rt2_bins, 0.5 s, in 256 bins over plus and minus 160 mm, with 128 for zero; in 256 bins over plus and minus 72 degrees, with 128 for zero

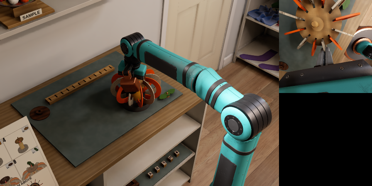R 615 28 160, 3 0 -100, -79 -61 -2, 3. Base. Camera -365 741 1176, 60 -46 -65, -59 -81 3

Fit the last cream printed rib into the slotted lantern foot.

0 128 128 126 128 128 128 255 128 128 128
